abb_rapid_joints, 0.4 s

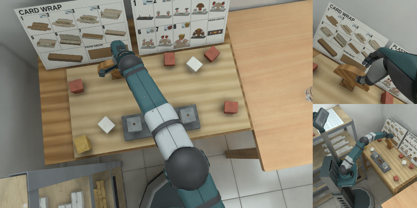R joints -46 58 62 18 22, 571 574 205, -9 23 -97, 87 49 4, 43, tips 15 18 124, 21 76 125, 4 76 125. Torso joints 738. Base. Camera 270 297 1087, 21 7 -98, 35 -94 1
MoveAbsJ [-46.4,58.3,62.2,18.3,21.5], vmax, fine, tool0;
g_MoveTo 43.1;
Set_thumb [15.2,18.0,124.5];
Set_index [21.0,75.9,125.5];
Set_middle [4.0,76.2,125.3];
Set_torso [738.0];
Set_base [0.0,0.0,0.0];

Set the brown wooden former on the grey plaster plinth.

MoveAbsJ [-46.8,62.2,54.7,23.9,21.9], vmax, fine, tool0;
g_MoveTo 43.4;
Set_thumb [15.4,17.6,124.7];
Set_index [21.0,75.9,125.1];
Set_middle [4.1,75.7,125.4];
